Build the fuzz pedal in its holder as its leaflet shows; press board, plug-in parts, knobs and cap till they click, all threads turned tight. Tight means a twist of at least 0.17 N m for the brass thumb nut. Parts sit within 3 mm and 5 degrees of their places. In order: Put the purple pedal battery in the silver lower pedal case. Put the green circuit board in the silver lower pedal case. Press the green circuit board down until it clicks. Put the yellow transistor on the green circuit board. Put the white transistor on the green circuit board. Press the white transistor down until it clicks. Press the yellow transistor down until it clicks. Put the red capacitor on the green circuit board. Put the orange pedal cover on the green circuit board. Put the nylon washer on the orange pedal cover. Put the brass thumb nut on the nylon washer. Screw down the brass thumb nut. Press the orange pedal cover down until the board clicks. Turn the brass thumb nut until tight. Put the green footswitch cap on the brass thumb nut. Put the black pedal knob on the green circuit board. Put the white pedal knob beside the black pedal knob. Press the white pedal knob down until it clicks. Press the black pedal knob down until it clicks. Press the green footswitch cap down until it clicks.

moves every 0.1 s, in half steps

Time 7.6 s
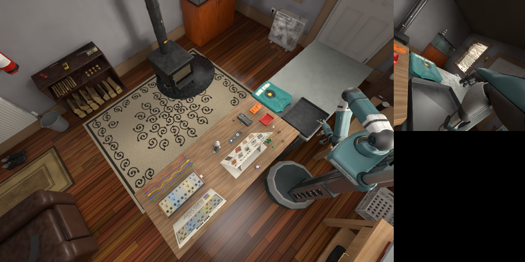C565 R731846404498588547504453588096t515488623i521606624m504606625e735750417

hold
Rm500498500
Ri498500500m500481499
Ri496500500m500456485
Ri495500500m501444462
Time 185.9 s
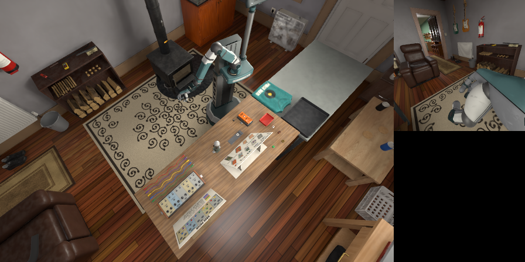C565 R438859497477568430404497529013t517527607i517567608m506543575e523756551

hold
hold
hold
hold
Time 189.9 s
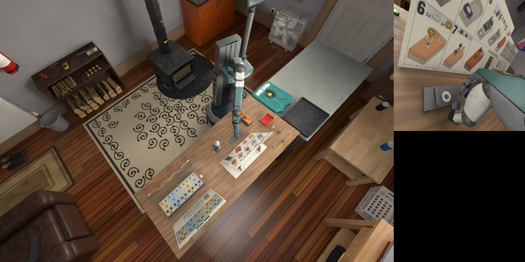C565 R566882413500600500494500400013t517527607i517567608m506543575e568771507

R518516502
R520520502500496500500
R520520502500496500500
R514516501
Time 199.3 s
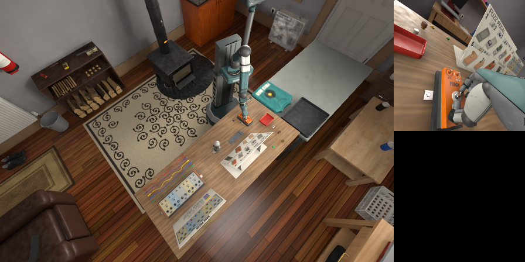C565 R588877457499600498511498401013t517527606i518566608m506544571e577750529

Rm500500503
R500496500t499497500i499504500
R500484500
R500474500
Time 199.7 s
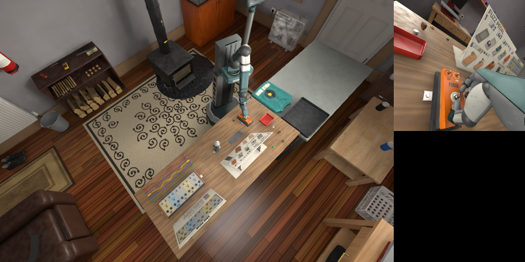C565 R588876457499600498511498401016t517525606i517569608m506544574e577749531

R500470500
R506458496498500498500t500499500
R517442487496500496500
R526426480494500495500
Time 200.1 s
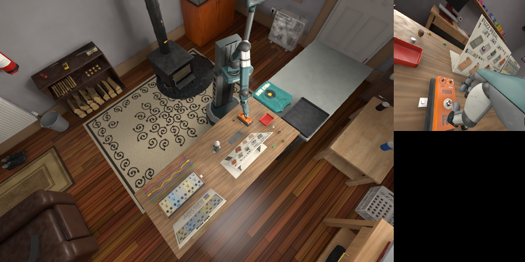C565 R590866455501600496511496401018t517524606i517570608m506544574e576745538

R532414475492500495500
R536406473491500493500
R536406473491500493500
R538406473491500493500
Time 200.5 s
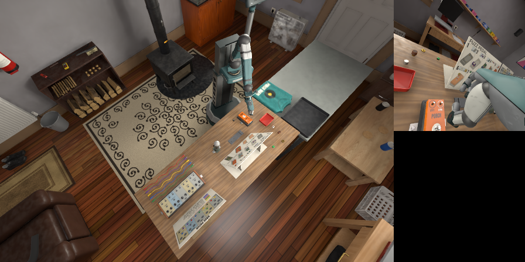C565 R597845450506599490511489401018t517524606i517570608m506544574e576740549

R538406473491500491500
R538406473491500491500
R540408471491500491500
R549418462491500489500
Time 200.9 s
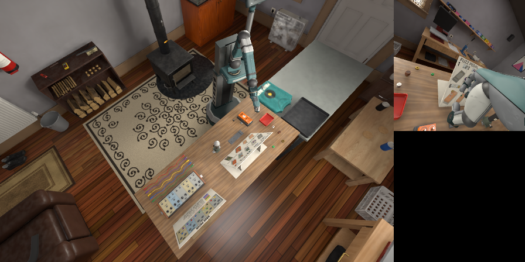C565 R605825443512598484510482402018t517524606i517570608m506544574e576738556

R560434453495500486500
R571454444499502486500
R579470439501502484500
R583484437503502484500
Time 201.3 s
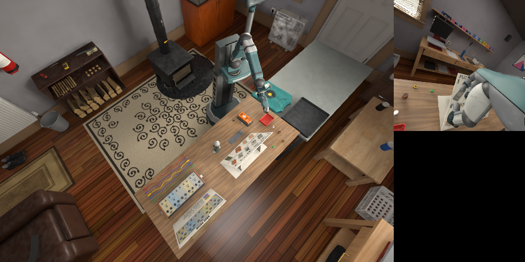C565 R620813432522596482506480402018t517524606i517570608m506544574e580741549

R585498437505504484500
R587512434507504483500
R585524435509506485500
R579540439509506487500
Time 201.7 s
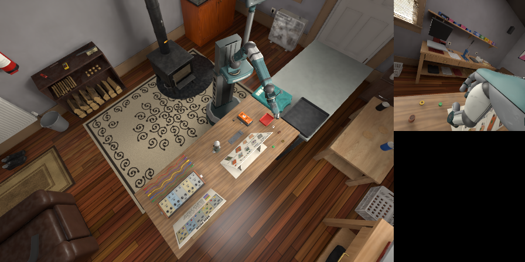C565 R639814418532594487501486401018t517524606i517570608m506544574e588749533

R570560448507506487500
R557578457505504490500
R541594466505504494500
R532604473503504494500
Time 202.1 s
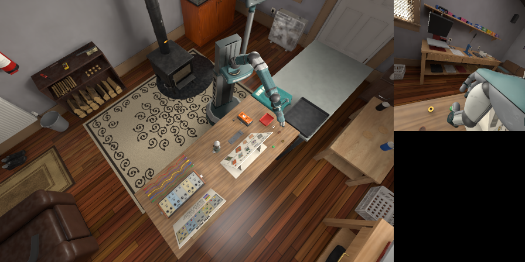C565 R652829408537592492497492400018t517524606i517570608m506544574e596761520

R530606477503504494500
R528604478504504496500
R528604478504502496500
R528606478502502496500
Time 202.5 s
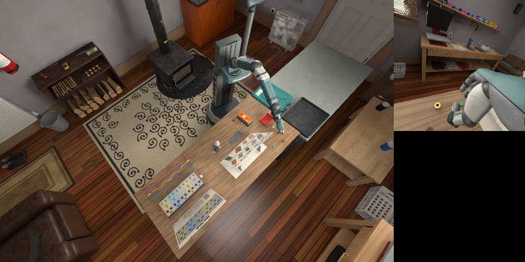C565 R658851404540591494495496400018t517524606i517570608m506544574e601774510

R528604478501504494500
R528602478503504494500
R526598478504504496500
R522588480502504496500
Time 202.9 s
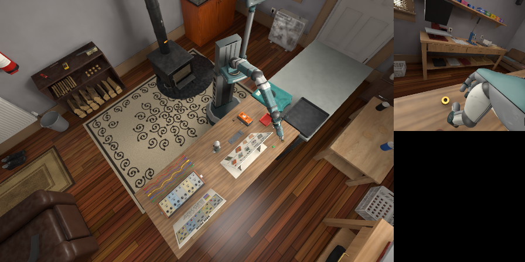C565 R665873399543590496492499400018t517524606i517570608m506544574e606792503

R519572484502504496500
R511550489
hold
R500506498
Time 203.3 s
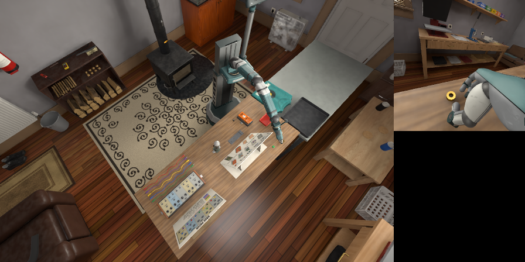C565 R668884397545589496491500400018t517524606i517570608m506544574e608803500

R500500500
hold
R506504497
R515512493500498500500
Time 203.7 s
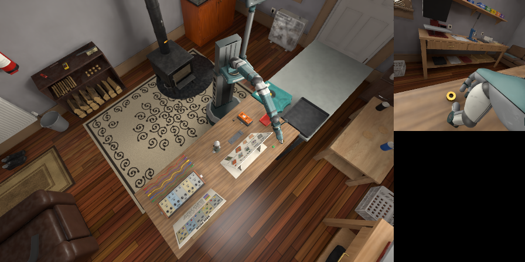C565 R668884396545589496491500400018t517524606i517570608m506544574e609804500

R521518488
R523520486500498500500
R519518490
R510516495
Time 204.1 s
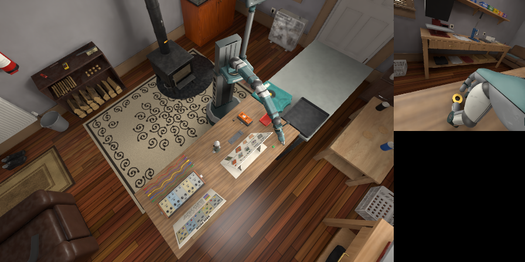C565 R673887394545589497492500400018t517524606i517570608m506544574e610815500

R502514498
R498514498
R500512500
R500506500
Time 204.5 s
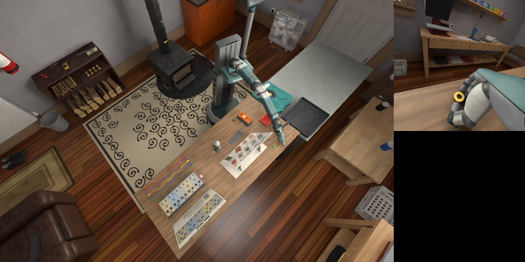C565 R673890394545589497492500400018t517524606i517570608m506544574e610817499

hold
hold
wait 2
R502504498498500500500
R502508498
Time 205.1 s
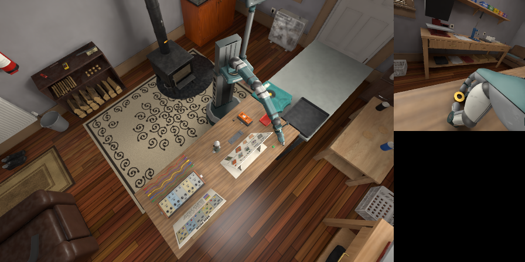C565 R673890394545589496492500400018t517524606i517570608m506544574e610818499

R502508498
R502508500500500500500
hold
hold
Rt501505501i501495500
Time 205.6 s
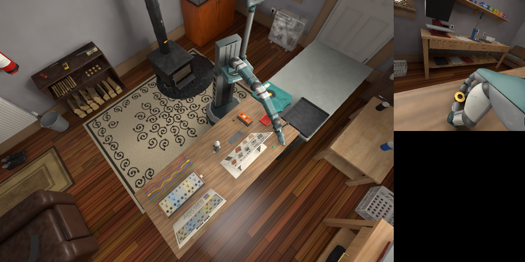C565 R673890393546589496492499400018t517524606i517570608m506544574e611819499

hold
Ri501495500
Rt500502500i500495500
R500508498i500495500
